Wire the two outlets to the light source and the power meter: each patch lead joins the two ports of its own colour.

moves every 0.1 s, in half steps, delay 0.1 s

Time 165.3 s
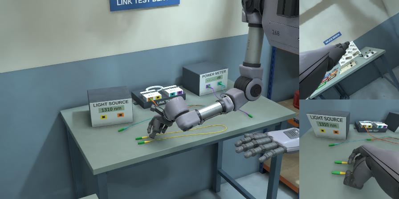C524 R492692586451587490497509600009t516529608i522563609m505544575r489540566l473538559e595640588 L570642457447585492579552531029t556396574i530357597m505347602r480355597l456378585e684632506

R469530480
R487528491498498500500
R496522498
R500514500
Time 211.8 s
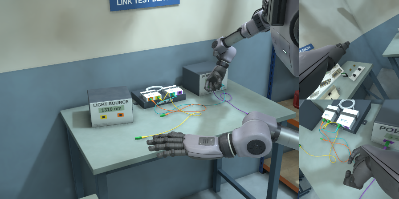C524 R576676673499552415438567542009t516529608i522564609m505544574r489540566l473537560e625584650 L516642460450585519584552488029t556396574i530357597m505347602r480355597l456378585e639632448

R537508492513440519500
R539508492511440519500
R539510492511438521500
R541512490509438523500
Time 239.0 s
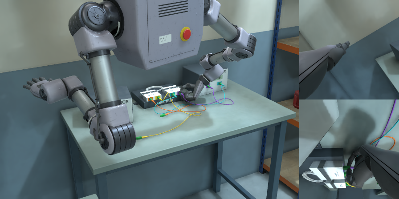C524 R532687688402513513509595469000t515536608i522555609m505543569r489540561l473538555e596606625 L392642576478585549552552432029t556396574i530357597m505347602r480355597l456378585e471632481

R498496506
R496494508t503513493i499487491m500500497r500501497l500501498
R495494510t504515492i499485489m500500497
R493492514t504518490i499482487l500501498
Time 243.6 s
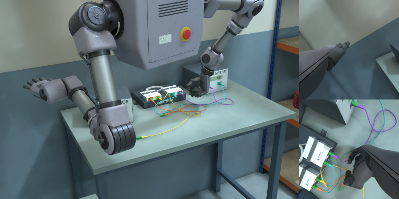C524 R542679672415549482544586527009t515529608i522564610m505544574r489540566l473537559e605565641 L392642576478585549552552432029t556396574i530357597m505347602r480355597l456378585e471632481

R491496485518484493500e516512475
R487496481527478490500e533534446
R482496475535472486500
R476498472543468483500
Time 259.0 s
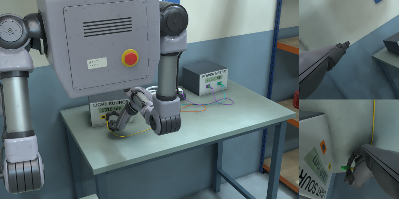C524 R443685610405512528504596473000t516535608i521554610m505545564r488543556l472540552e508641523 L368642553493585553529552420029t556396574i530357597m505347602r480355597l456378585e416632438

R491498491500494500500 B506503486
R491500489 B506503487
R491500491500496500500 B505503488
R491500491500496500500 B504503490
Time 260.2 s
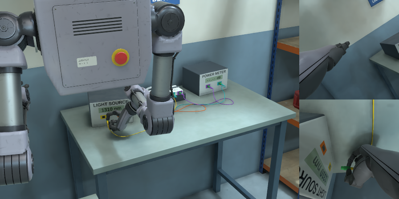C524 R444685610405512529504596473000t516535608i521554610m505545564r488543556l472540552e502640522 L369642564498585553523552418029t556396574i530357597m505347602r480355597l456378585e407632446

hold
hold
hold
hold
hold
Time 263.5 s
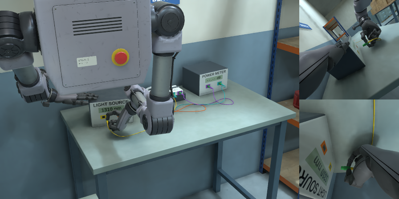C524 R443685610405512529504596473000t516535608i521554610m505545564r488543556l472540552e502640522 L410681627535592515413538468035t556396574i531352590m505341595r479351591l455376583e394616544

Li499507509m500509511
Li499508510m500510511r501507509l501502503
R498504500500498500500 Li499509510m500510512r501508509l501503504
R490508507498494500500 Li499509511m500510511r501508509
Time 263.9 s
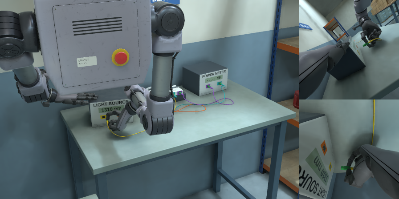C524 R443685610405512529504596473000t516535608i521554610m505545564r488543556l472540552e502640522 L410681627536592515414539468034t556396574i531353592m505342596r479352593l455377584e394616544

R483510513496494500500 Li499510511r501509510l501503503
R483508515496494500500 Li499510511m500511512r501510511l501503503
R487506513498494502500 Li499511512r501510511
R493504512 Lr501511511
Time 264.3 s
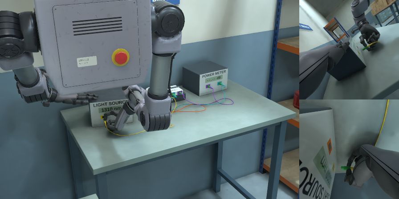C524 R440687614403512523504596471000t516535608i521554610m505545564r488543556l472540552e500640529 L411681627536592516414539468032t556396574i531354593m505344598r480353595l456378586e394616544

R500502506 Li499511512m500511512r501511511
R500500500 Li498512512m500511512r501511511
Li498512513m500512512r501511511
Li498513513m500512513r501511511
Lm500512513r501511511
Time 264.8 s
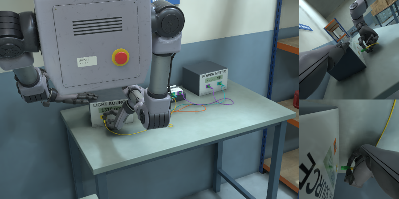C524 R439687615403511523504596471000t516535608i521554610m505545564r488543556l472540552e499640531 L411680627537592516414540468031t556396574i530355595m505345600r480355597l456379587e394616544

Li498513513m500513513r501511511
Lm500513513r501511511l500500501
R500502492 Li498513513m500513513
Li498513513m500513513l500499500
R500502492
Li498514513m500514513
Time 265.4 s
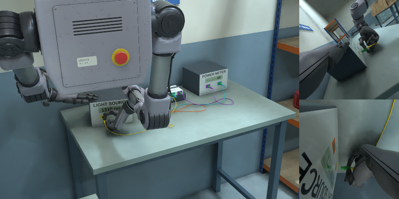C524 R439687615403511523504596471000t516535608i521554610m505545564r488543556l472540552e499640530 L411680627537592516414540469030t556396574i530356596m505346601r480356597l456379587e394616544

Ll500499499
Lm500514513l500499498
Ll500499498
R500502500500502500500 Lm500513513r501509510l500501500
R496502506500508498500 Li498513513l500498497
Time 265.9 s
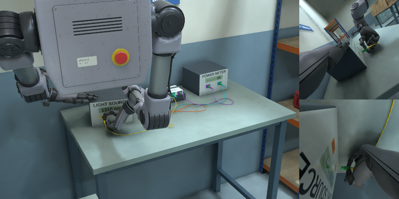C524 R439687615403511523504596471000t516535608i521554610m505545564r488543556l472540552e499640530 L411680627537591516414541469029t556396574i530357597m505347602r480356598l456380588e394616544

R493502510500510498500 Lr501509509
R493502512500508500500 Lr501508508l499498496
R497502512500506500500 Lr501508508l500498496
R500502508 Li498513512l500498496
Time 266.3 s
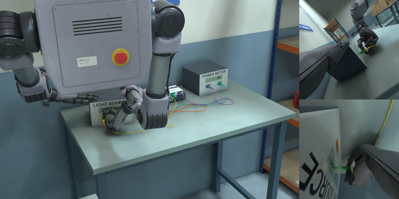C524 R438687618405512529503596471000t516535608i521554610m505545564r488543556l472540552e498639530 L411680627537591516414540469030t556396574i530356597m505346602r480356598l456379587e394616544

R500502504 Lm500514514l500498496
Rt501506498 Ll500498495
Rt502507497i500493496m500500499 Li498514513m500514513r501508508
Rt502508497i500492495l500500499 Ll500500499
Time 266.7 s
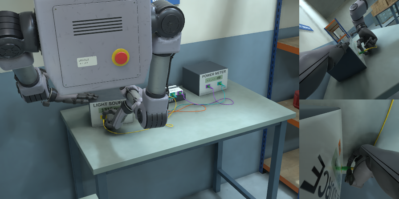C524 R438687619405512530503596471000t514535608i521554610m505545564r488543556l472540552e497639531 L411680627537591516414540468030t556396574i530356596m505346601r480355598l456378585e394616544

Rt502509496i499491494 Ll500501502
Ri499491495 Lm500514513
Rt502508497i499492495 Ll500500501
Rt502507497i499493496
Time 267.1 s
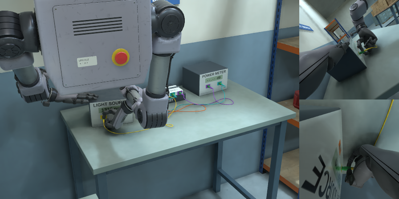C524 R438687619405512530503596471000t514535608i521554610m505545563r488543556l472540551e497639531 L411680627537591516414540468030t556396574i530357597m505346601r480355598l456378586e394616544

R500500498500504500500t502506498i499494497
R500500498500506500500 Lm500515514
R500500498500506500500t502505498i500495497 Li498514513r501508507
R500500500500506500500l500500501
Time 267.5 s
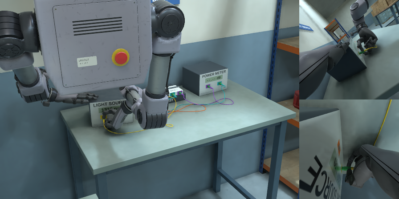C524 R438687619406512533502596471000t514535608i521554610m505545563r488543556l472540551e497639530 L411680627537591516414540468030t556396574i530357597m505346601r480356598l456378585e394616544

R500500500500506500500m500500501r500500501
R500500498500506500500 Lr501509508
Rm500500502l500499501 Lr501508508
Rr500499501
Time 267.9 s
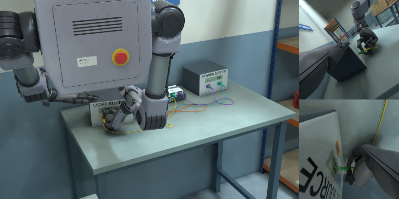C524 R438687619408512537501596471000t514535608i521554610m505545564r488543557l472540552e497639529 L411680627537591516414540468030t556396574i530357597m505346602r480356598l456378585e394616544

Lr501507508
Rm500499501l500500501 Lr501508508
R500500500t502509496i499491494r500500501 Lr501509509
R498496502t504518491i499483488m500499501l500500501 Li498515514r501508508
R498494504t506526484i498476480
R496492506t506527483i498475479m500501498r500501499l500500499
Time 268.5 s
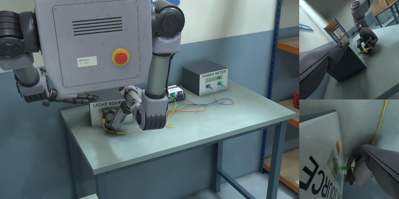C524 R438687620408512537501596471000t513536608i521554610m505544566r488542558l473539553e496639529 L411680627537591516414540468029t556396574i530357597m505346602r480356598l456378585e394616544

R495492510i498475478r500501498l500501498
R493492512t507526483m500501498
R493492514m500500498 Lm500515515
R493492516r500500499l500500499
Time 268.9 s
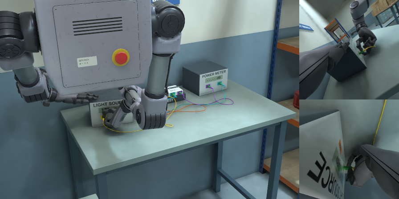C524 R438686621408513537502596471000t512538608i522555611m505545564r488543557l472540552e496639530 L411680627537591516414541468030t556396574i530357597m505346602r480356598l456378585e394616544

R493492518 Lm500516515
Lm500514513
hold
Lm500515514
Lm500516514
hold
R495496516 Lr501507508
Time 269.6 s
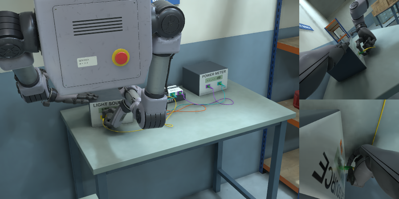C524 R438686621408513537501595470000t511538607i522555611m505545563r488543556l472540551e496639531 L411680627537591516415541468030t556396574i530357597m505346602r480356598l456378585e393616544

R495498516
Lm500516515
hold
Lr501507507
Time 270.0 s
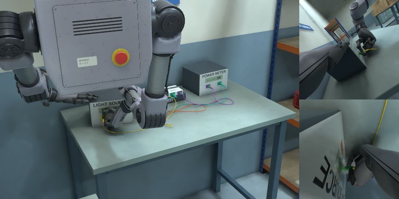C524 R438687622408513537501595470000t510539607i522555611m505545563r488543556l472540551e496639531 L411680627537591516415541468029t556396574i530357597m505346601r480355598l456378585e394616544

Lr501506507
Rt511523485i498473476
Lr501507508
R495496510 Lr501511511
R498498500500500500500 Lr501507507
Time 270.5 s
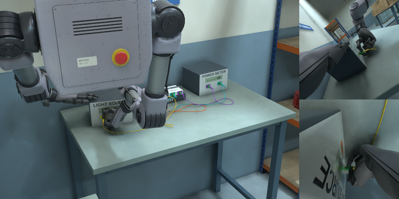C524 R438687622408513537501595470000t510539607i522555611m505545563r488543556l472540551e496639531 L411680627537591516415541468030t556396574i530357597m505346601r480355598l456378585e393616544

R500500496t507515492i499482487 Lr501511510
R500500496t501503498i500496498 Li498515514m500516515r501508508
Rt500500499i500501500 Lr501506505
R498498496t499499500 Lm500516515
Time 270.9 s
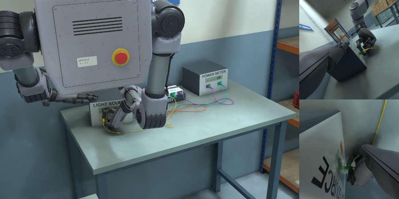C524 R438687621408512537501596470000t510538607i522555611m505545563r488543556l472540551e496639530 L411680627537591516414541469029t556396574i530357597m505347602r480356598l456378585e394616544

Ri500501500
Rt500498500i500501500 Lr501507507
R498500492t500496500i500504499
R497500480t503493500i501507498m500499505r500499504l500499503
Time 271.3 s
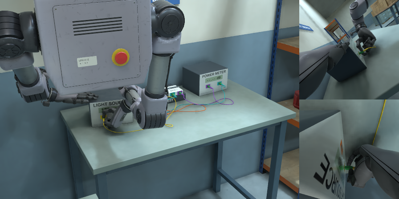C524 R438686621408512537501596471000t509537607i522557612m505545563r488543556l472540551e496639530 L411680627537591516414541469030t556396574i530357597m505346602r480356598l456378585e393616544

R498502472498500498500t504495501i501506498m500499506r500499505l500499504
Rt504498501i500502499m500500507r500499507l500499505 Lr501507508
R500502492500500500500t503504501i499495500m500500508r500498508l500499506
Rt502506500i499495500r500499505l500499505 Li498516513r501506507
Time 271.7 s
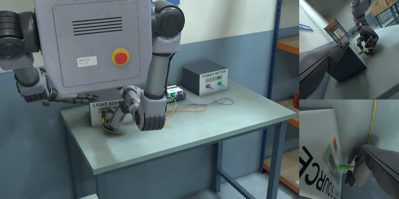C524 R438686618408514537502595470007t513531608i522563609m505544569r488541561l473539555e495639527 L411680627537591516414541468029t556396574i530357597m505346602r480356598l456378585e393616544

R500504496t501505500i499495500m500500503 Lm500517515r501506506
R500506496i500495500
Ri500501500 Li498517514
Rt500502500i500502500
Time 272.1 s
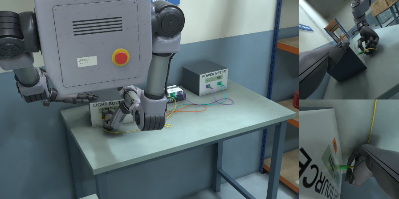C524 R438687618408513537502595470000t515537608i522557610m505544574r489540566l473538560e495639527 L411680627537591516414541469029t556396574i530358597m505347602r480356598l456378585e394616544

Rt501505497i499492496m500500499r500500499l500500499 Lr501505505
Rt503513493i499484491m500500497r500500497l500500497 Li498516514m500516514
Rt503514492i499483490
Rt503516491i499484490m500500497r500500497l500500498 Li498516515
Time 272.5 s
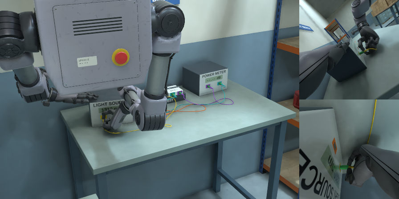C524 R438687618408513537502595470000t515537608i522556609m505544573r489540565l473538558e496639527 L411680627537591516414541469029t556396574i530358597m505347602r480356598l456378585e394616544

Ri499483489m500500497r500500497l500500498
R500500498t503518489i498482488m500500497l500500498 Li498516515r501505505
R502498502m500500497r500500497l500500498 Li498515514m500516514
R502496506t504520488i498480486m500500497l500500498
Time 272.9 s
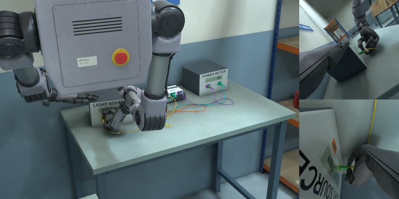C524 R438687618408513537502595470000t515537608i522555610m505544569r489540561l473538555e496639527 L411680627537591516414541468029t556396574i530357597m505347602r480356598l456378585e394616544

R499494510t505522486i498478484m500500497r500501497l500501498
R497492514t507524484i498476481m500500497l500501498 Lm500516515
R497490518t508525482i498475479m500500497r500501498l500501498 Lr501505506
R497492518t509525483m500501498r500501498
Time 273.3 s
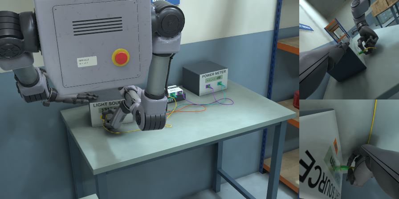C524 R438686619408513536502595469000t511538608i522555610m505544565r488541558l473539553e496639528 L411680627537591516414540468029t556396574i530357597m505347601r480356597l456378585e393616544

R497492520l500501499
R497492520
Lm500517516
hold
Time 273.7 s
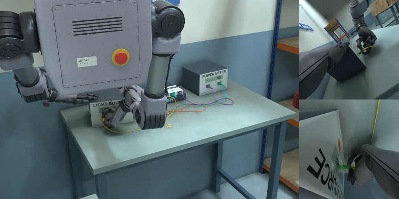C524 R438686620408514536502595469000t510539607i522556611m505545563r488542556l472540551e496639530 L411680627537591515414540468030t556396574i530356597m505346601r480355597l456378585e394616544

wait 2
Li498516515
hold
Lm500518516
Li498516514
hold
Lm500518516
Li498516514
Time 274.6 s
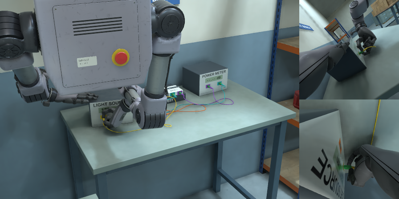C524 R438686621408514536502595469000t510540607i522556611m505545563r488542556l472540551e496639530 L411680627537591516414541468029t556396574i530357597m505347602r480355598l456378585e394616544

hold
hold
hold
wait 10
Li498515514
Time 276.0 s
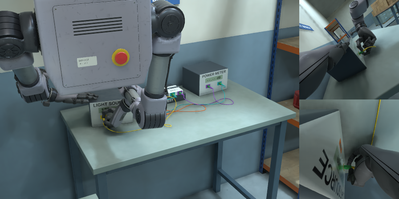C524 R438686621408514536502595469000t510540607i522556611m505545563r488542556l472540551e496639531 L411680627538591516414541468029t556396574i530357597m505347602r480355598l456378585e394616544

Li498515514
Ri498473477r500501500 Li498515514r501506505
hold
hold
